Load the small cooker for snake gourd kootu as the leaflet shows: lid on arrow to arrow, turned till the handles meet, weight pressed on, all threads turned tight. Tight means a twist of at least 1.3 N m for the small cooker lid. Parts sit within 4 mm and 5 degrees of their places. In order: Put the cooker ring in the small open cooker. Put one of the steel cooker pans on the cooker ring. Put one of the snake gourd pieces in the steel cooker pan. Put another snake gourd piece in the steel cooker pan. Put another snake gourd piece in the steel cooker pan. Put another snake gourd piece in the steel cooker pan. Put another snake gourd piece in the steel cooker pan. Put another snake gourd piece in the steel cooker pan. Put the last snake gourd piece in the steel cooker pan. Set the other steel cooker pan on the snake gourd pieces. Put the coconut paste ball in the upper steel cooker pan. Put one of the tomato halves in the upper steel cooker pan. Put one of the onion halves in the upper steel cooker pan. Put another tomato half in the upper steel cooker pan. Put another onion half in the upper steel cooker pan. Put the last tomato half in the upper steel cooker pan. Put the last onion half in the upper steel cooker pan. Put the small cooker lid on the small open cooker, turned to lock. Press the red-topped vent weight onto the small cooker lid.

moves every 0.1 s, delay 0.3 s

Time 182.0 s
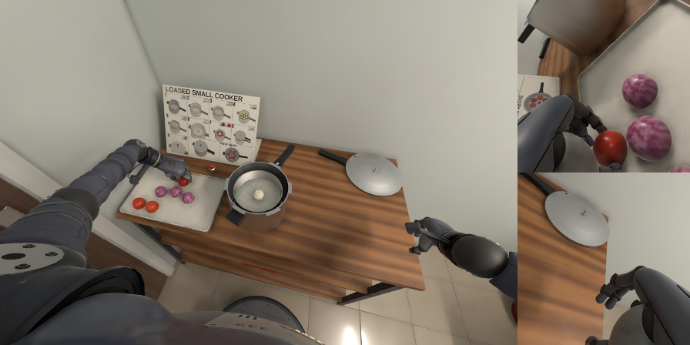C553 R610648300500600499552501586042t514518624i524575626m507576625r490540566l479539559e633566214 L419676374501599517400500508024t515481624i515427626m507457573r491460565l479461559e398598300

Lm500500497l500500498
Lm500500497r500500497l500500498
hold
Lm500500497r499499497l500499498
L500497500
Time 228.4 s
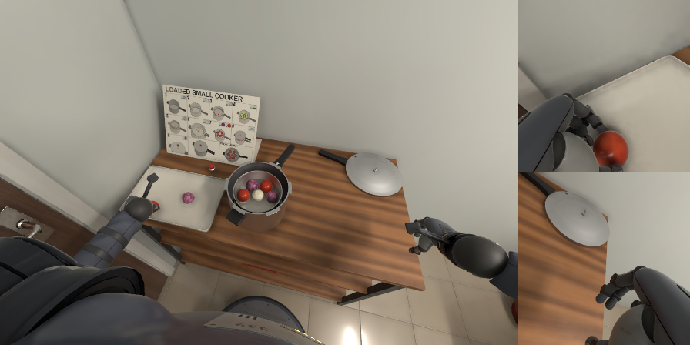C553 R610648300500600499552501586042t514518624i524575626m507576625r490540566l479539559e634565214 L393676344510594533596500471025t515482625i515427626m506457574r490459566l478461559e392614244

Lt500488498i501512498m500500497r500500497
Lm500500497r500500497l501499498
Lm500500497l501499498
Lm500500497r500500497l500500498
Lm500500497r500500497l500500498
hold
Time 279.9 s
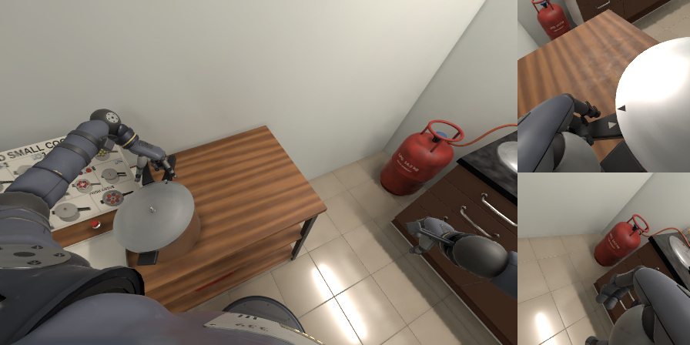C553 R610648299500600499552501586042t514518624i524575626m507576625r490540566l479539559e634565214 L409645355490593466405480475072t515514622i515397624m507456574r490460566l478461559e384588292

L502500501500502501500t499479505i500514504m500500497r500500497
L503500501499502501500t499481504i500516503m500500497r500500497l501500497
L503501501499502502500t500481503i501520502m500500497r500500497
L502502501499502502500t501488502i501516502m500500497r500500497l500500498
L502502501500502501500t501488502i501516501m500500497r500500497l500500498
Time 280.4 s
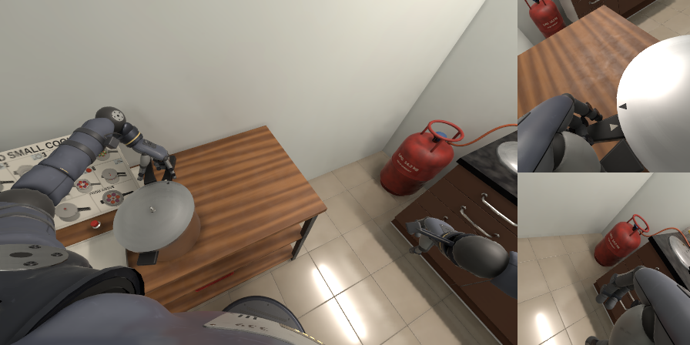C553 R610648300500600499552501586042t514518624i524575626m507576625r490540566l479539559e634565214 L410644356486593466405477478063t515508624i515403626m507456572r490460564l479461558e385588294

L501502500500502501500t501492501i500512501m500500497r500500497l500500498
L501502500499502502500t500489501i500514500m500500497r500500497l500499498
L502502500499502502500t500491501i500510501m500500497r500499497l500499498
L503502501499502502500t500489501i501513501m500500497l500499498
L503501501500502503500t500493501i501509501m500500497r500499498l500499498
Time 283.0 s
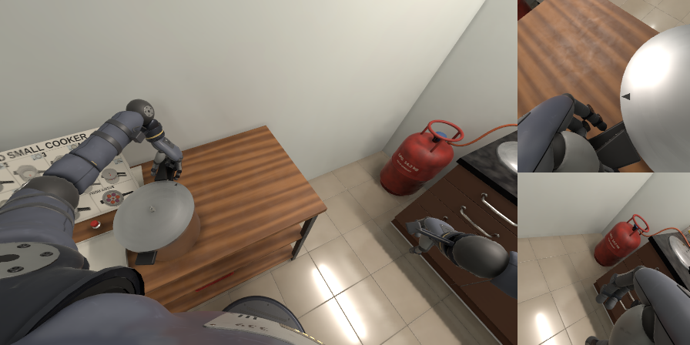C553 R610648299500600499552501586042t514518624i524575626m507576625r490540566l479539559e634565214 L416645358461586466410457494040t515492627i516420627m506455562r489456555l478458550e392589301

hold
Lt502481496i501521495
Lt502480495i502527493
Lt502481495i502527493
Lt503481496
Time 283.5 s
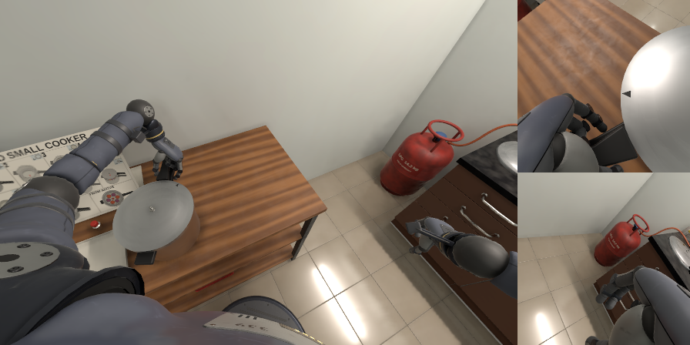C553 R610648299500600499552501586042t514518624i524575626m507576625r490540566l479539559e634565214 L417645358461586466410457494028t515482625i516423626m506455563r490457555l478458550e392589301

Lt504481496i503523494
Lt504480496i503520495
Lt504479495
Li502517495
hold
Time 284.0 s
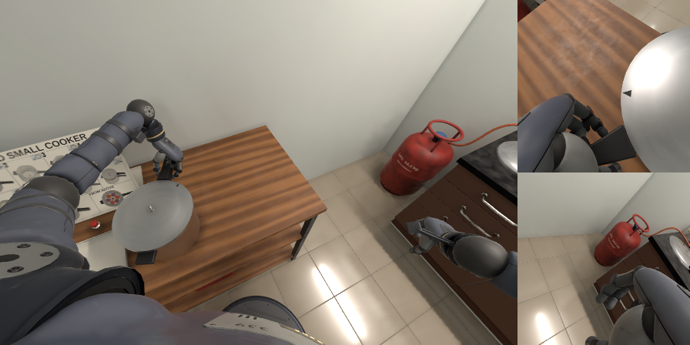C553 R610648299500600499552501586042t514518624i524575626m507576625r490540566l479539559e634565214 L417645358461586467410457495022t514481624i515431625m506455563r490457555l478458550e392589301

hold
hold
Lt505480495
hold
hold
hold
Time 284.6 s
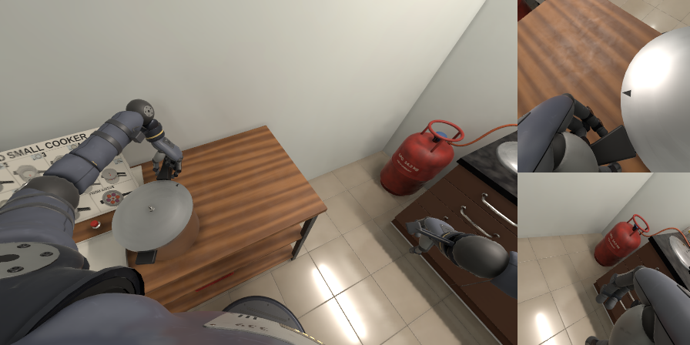C553 R610648299500600499552501586042t514518624i524575626m507576625r490540566l479539559e634565214 L416645358461586467410457494022t514481624i515432625m506455563r490457555l478458550e392589301

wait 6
Li503516496
hold
hold
Lt506479495
hold
hold
hold
hold
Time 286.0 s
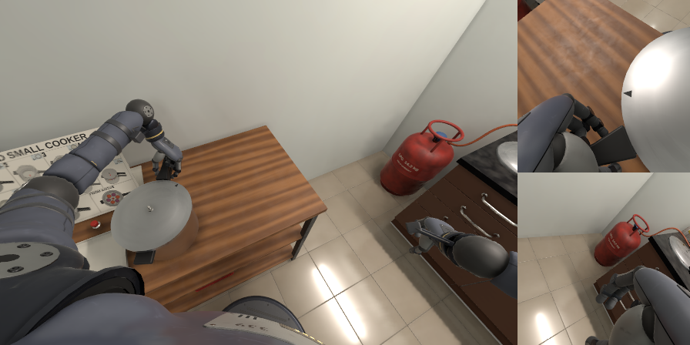C553 R610648299500600499552501586042t514518624i524575626m507576625r490540566l479539559e634565214 L416645358461586467410457494022t514481624i516432625m506455563r490457555l478458550e392589301

hold
Lt507479495
hold
hold
Li501515496
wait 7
Lt508478495
hold
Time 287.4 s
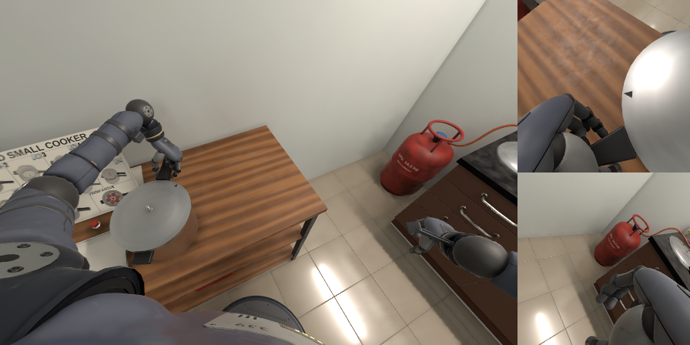C553 R610648299500600499552501586042t514518624i524575626m507576625r490540566l479539559e634565214 L416645358461586467410457495023t514481624i515432625m506455563r490457555l478458550e392589301

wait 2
Li502514496
hold
Lt508479495
Lt504490499i501506499
Lt500501500i500499500
Lt500501500i500498500
Lt501502500i500497500
Lt501503500i500496500
Lt502503500i500493500m500501503r500501502l501502502
Li500494500m500502507r500502506l500501503
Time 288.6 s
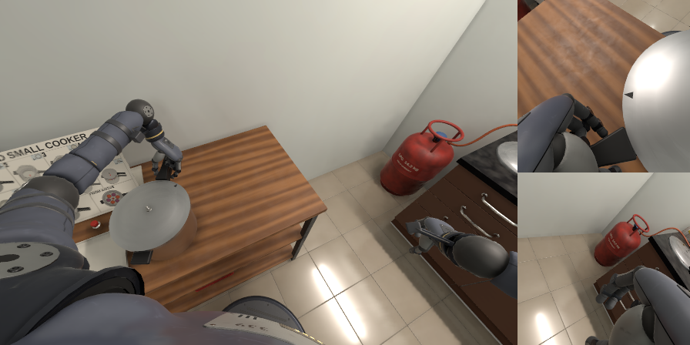C553 R610648299500600499552501586042t514518624i524575626m507576625r490540566l479539559e634565214 L416645358461586467410457495026t513484624i515431625m506455563r490457555l478458550e392589301

Li500495500m500502507r500501505l501502506
L500496500m500501507r500501503l500501503
L500491499t500499500m500500506r500502503l501502504
L500483500501499498500m500499504r500502504
L499476500501499495500t500498500l501501503
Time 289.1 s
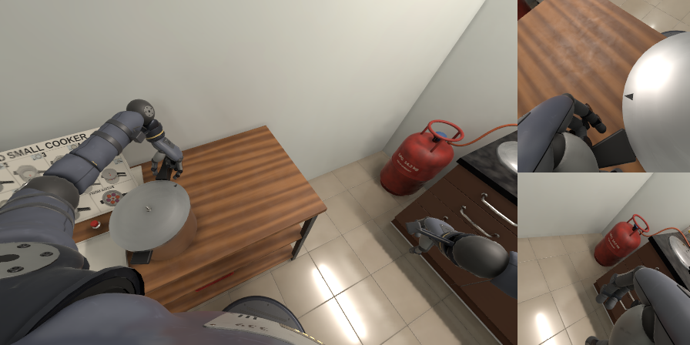C553 R610648299500600499552501586042t514518624i524575626m507576625r490540566l479539559e634565214 L417645358461586466410456494033t515488624i515423625m506457569r490459561l478460555e392589302

L498473500502497491500t500498500
L498474499503496487500r500499501
L497477499503496487500r500499501l500499501e487491491
L497481499502497489500r500499501e490493493
L499486500501498492500e493495495
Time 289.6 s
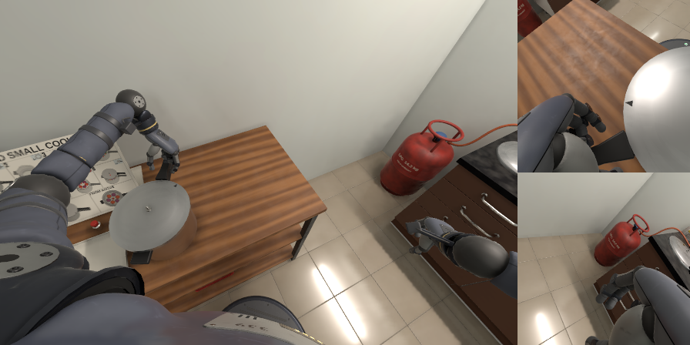C553 R610648299500600499552501586042t514518624i524575626m507576625r490540566l479539559e634565214 L417635358468589467407463492032t515486624i515422625m506456574r490461565l479462558e389586300

L499492500501498495500
L500496501500499497500
hold
hold
hold
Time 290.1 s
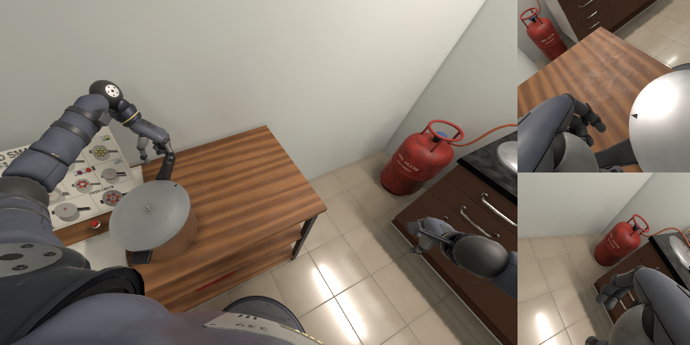C553 R610648299500600499552501586042t514518624i524575626m507576625r490540566l479539559e634565214 L416626358486594470403481485031t515485624i515422625m506456574r490460566l479461559e384583296

B500500504
B500500515
B500500530
R498500501 L498500499 B500500545
B500500556
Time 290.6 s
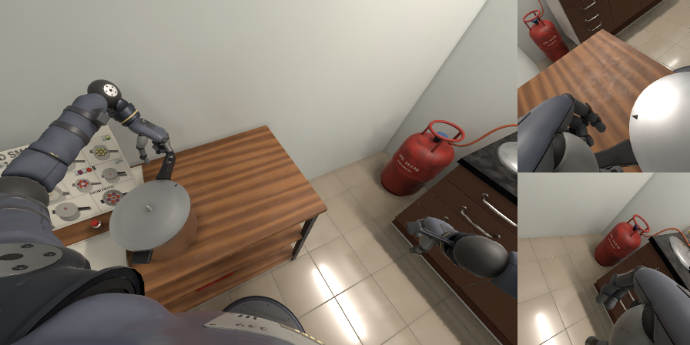C553 R610648299500600499552501586042t514518624i524575626m507576625r490540566l479539559e633565214 L416626358487594469403482485031t515485624i515422625m506456574r490460566l479461559e384583297

R498499501 L497500499 B500500565
B500500570
B500500573
R500500500 B500500572
L500500500 B500500568
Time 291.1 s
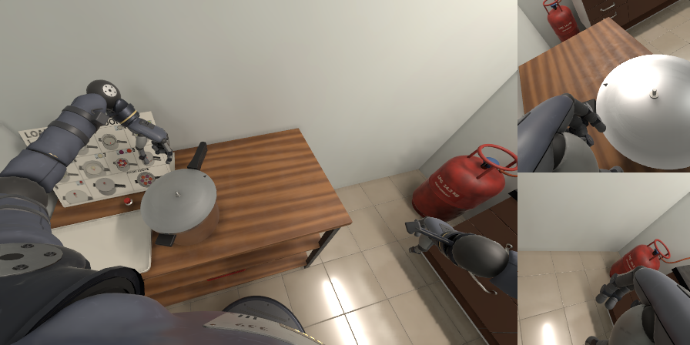C553 R610648300500600499552501586042t514518624i524575626m507576625r490540566l479539559e633565210 L416626358487594469403482485031t515485624i515422625m506456574r490460566l479461559e386583299

B500500561
B500500551
R501500499 B500500538
L502499500 B500500524
B500500510
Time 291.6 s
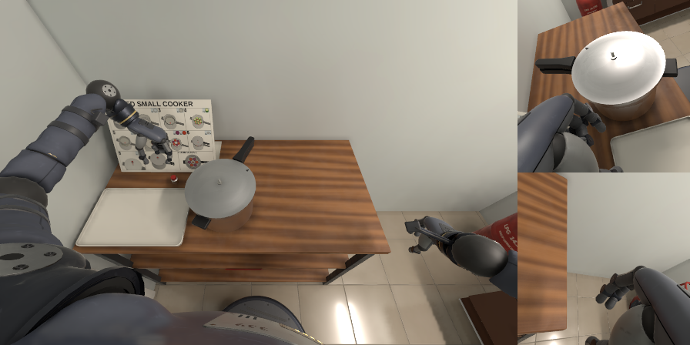C553 R610648300500600499552501586042t514518624i524575626m507576625r490540566l479539559e634565214 L416626358487594469403482485031t515485624i515422625m506456574r490460566l479461559e384583296

R502500498 L503500500
L502500500
hold
R499500500
hold
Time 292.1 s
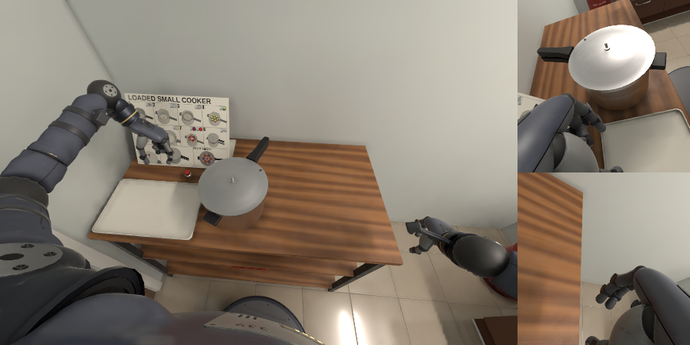C553 R610648299500600499552501586042t514518624i524575626m507576625r490540566l479539559e634565214 L416626358487594469403482485031t515485624i515422625m506456574r490460566l479461559e384583296

hold
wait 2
Lt500502501i501495501m500500504
Lt500511501i503486502m499495522
Lt500520500i505481501m498477542
Lt500523498i506478498m497446544
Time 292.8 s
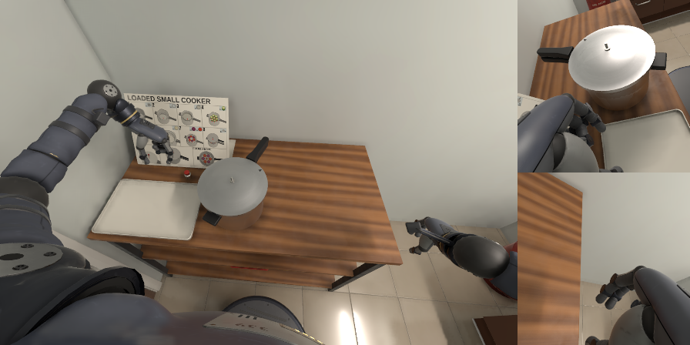C553 R610648299500600499552501586042t514518624i524575626m507576625r490540566l479539559e634565214 L416626358487594469403482485032t515486624i515421625m506456575r490460566l479461559e384583297

Lt500517498i506485498m499449529
Lm503463507
Lm503482500
Lm502491499
L500501500t500496501i501505501m500506500
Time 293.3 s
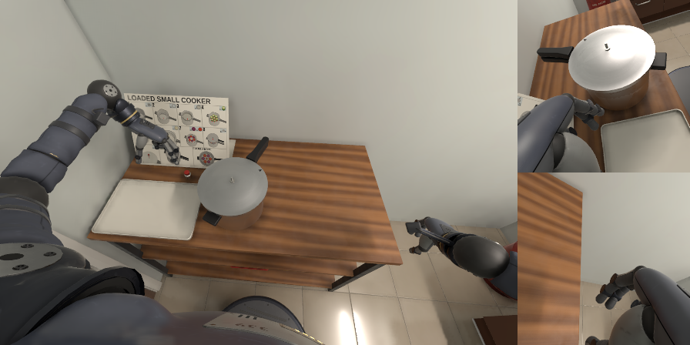C553 R610648299500600499552501586042t514518624i524575626m507576625r490540566l479539559e634565214 L416626358487594469403482485096t515511623i522394624m504406626r490460566l479461559e384583296

L501505503501499500500t500488502i500512501m500512500
L502511507503497499500t500486501m500512500
L503520513506495498500t500487500i500506499m500512500
L504530520508493497500t500490500i500507499m500512500
L505538524510492497500t500488500i500509500m500512500
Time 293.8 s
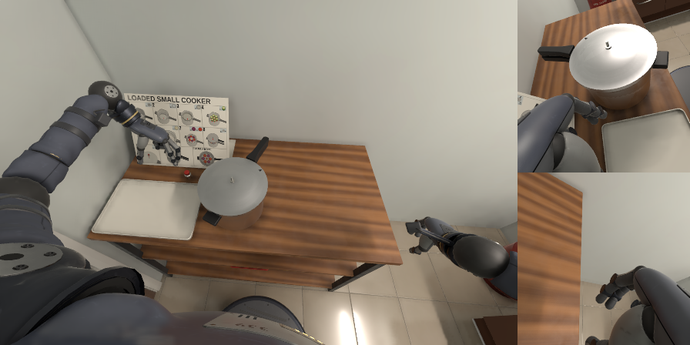C553 R610648299500600499552501586042t514518624i524575626m507576625r490540566l479539559e634565214 L417627359487595470403482484085t515505625i523405627m506404625r490460566l479461559e384583297

L505541527512491497500t500487500i500510500m500512500
L505541526512491497500t500489500i500510500m500507500
L505539525511492497500t500492500i500511500m500505500
L505533521510493498500t500498500i500505500m500503500
L504526517508495499500t500502500m500501500
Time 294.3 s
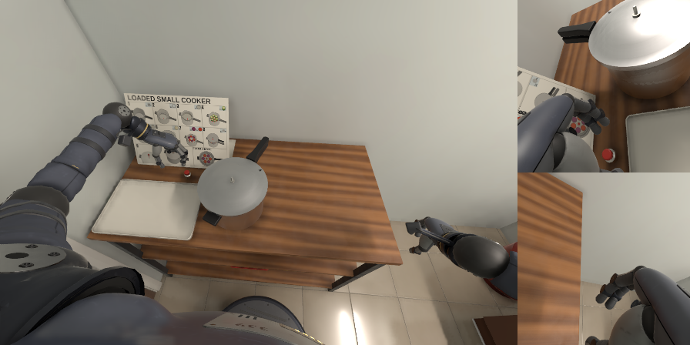C553 R610648299500600499552501586042t514518624i524575626m507576625r490540566l479539559e634565214 L419646371496599485406491468050t515485625i523418626m506422625r490460566l479461559e389591296

L502518511506497500500t500495499i500503499m500504499
L502510507504498500500t500498500i500502500m500501500
L501505503t501492499i500505499m500504499r500500499l500500499
Lt500501500i501500500m500499500r500500501l501500500
hold
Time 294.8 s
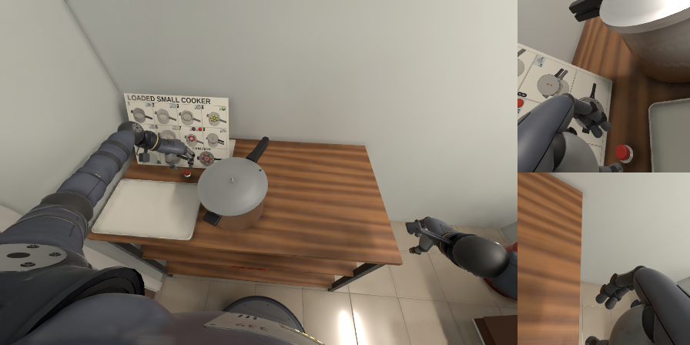C553 R610648299500600499552501586042t514518624i524575626m507576625r490540566l479539559e634565214 L422660381500600499409500458037t515479624i523427625m506427625r490460566l479461559e396598298

Lm500498501r500500501l500500501
Li500499500
L499506499
L499513499501499500500
L500520499
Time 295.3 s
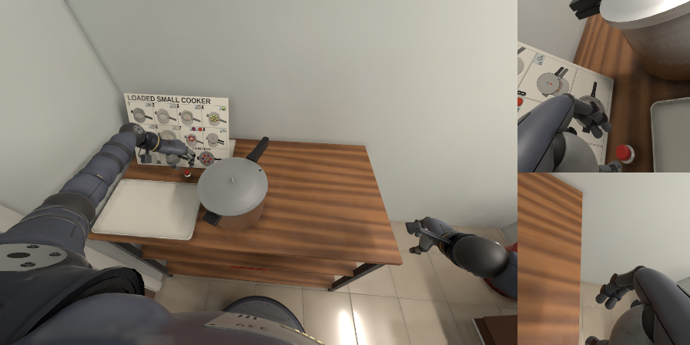C553 R610648299500600499552501586042t514518624i524575626m507576625r490540566l479539559e634565214 L422661382500600500409500458037t515479624i524427625m506426625r490460566l479461560e397599298

L500522500
L500519500
L500513500
hold
L500501500
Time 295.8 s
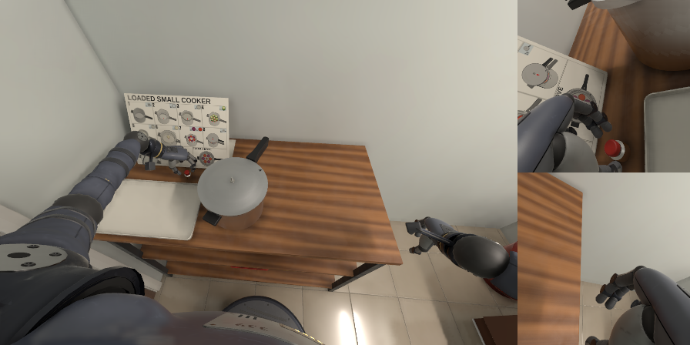C553 R610648299500600499552501586042t514518624i524575626m507576625r490540566l479539559e634565214 L422670381500600500410500457038t515480624i524427625m506426625r490460566l478461560e400601298

hold
Lt500495500i500504500m500505500
L500500500
Li500505500m500506500
Lt500496500i500505500m500506500
Lm500505500
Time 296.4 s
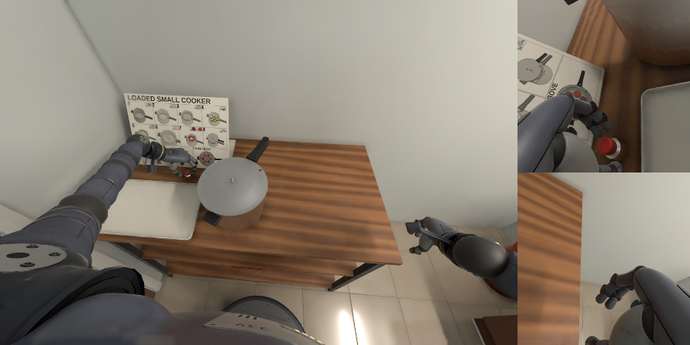C553 R610648299500600499552501586042t514518624i524575626m507576625r490540566l479539559e634565214 L422672381500600501410500457036t515479624i524427625m506427626r490460566l478461560e401602299

Lt500497500i500505500m500506500
Lt500496500i500505500m500506500
Lt500496500i500505500m500506500
Lt500496500i500505500m500501499
Lt500501500i500505500
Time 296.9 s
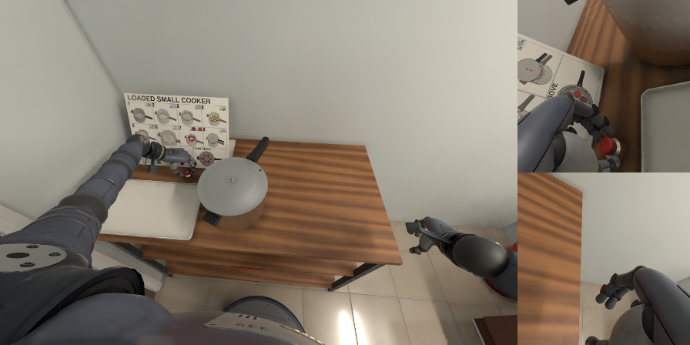C553 R610648299500600499552501586042t514518624i524575626m507576625r490540566l479539559e634565214 L422672381500600501410500457022t515473624i524435625m506436626r490460566l478461560e401602299

Lt500499500i500501500m500502499
Lt500492498i499503499m500506499r500500499l501500499
Lt501485496i498505498m500508498r500500497l501500497
Lt501484495
Lt501485496i499506498m500508497r500500497l501500497
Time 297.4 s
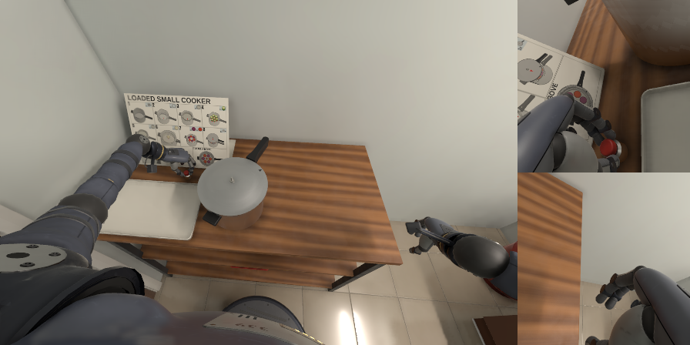C553 R610648299500600499552501586042t514518624i524575626m507576625r490540566l479539559e634565214 L422672381500600501410500457017t515472625i524440626m506440625r490460566l478461560e401602299

Lr500500497l501500498
Lt501485496i499507498m499510496r500500497l500500498
Lt501483495i498508497m499511495r500500497l500500498
Lt502481494m499512495r500500497l500500498
Ll500499498
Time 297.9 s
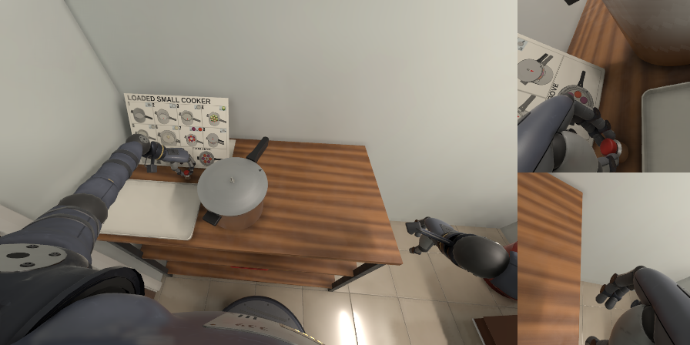C553 R610648299500600499552501586042t514518624i524575626m507576625r490540566l479539559e634565214 L422672382500600501410500457014t515470624i524440625m507440626r490460563l479461556e401602299

Lr500499497l500499498
L499498500l500499498
L499492500
L500480500
L501467500t501481494m500510495r500499499l500499499
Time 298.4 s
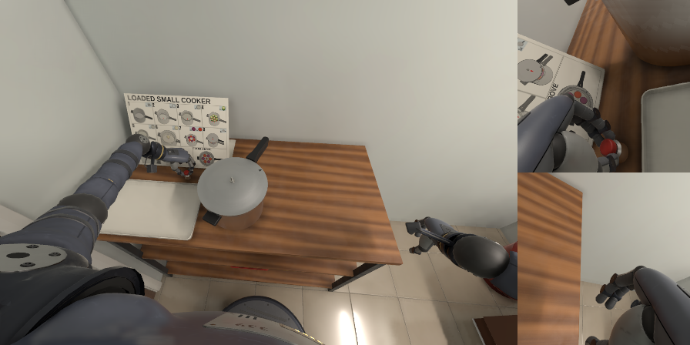C553 R610648299500600499552501586042t514518624i524575626m507576625r490540566l479539559e634565214 L422671382500600501410500457014t515470624i523441625m506440626r490460558l479460553e401602299

L502456499
L504449497e478483494
L509449493t500481494r499498499
L516451489
L522455486
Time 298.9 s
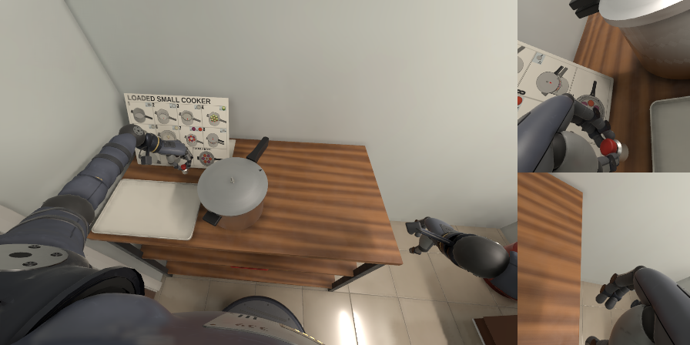C553 R610648299500600499552501586042t514518624i524575626m507576625r490540566l479539559e634565214 L422659381500600501410500457013t516469624i523441625m506442626r490459556l478458551e395599296

L529460482
L535467478
L539474475
L541481474
L543485473
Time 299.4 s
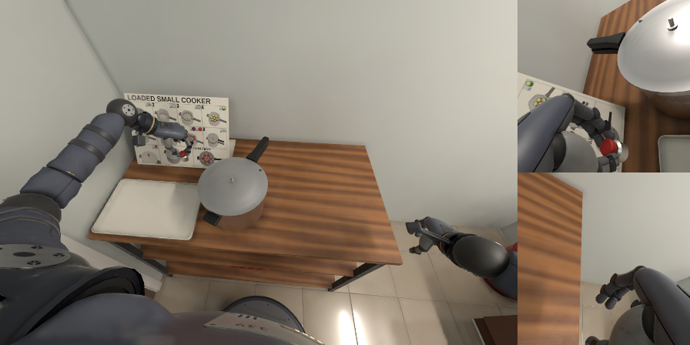C553 R610648299500600499552501586042t514518624i524575626m507576625r490540566l479539559e634565214 L432633375499600501410500457013t516470624i523441625m506442626r490457556l478458551e386591292

L544487472
L544488472
L543488473
L542488474
L537493477
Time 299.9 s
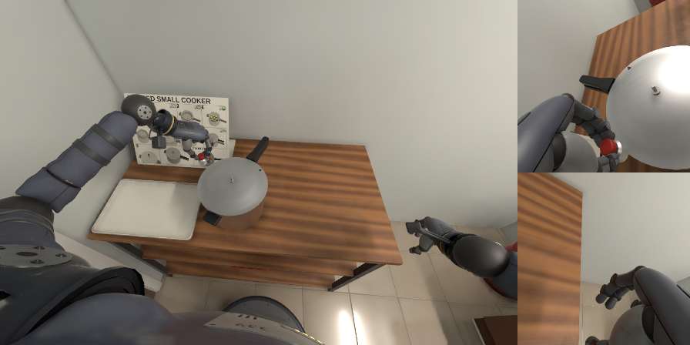C553 R610648299500600499552501586042t514518624i524575626m507576625r490540566l479539559e634565214 L454623360499600501410500457013t516470624i523441625m506442626r490457556l478458551e384591291

L528500482
L517507488
L507509495
L501508499
hold
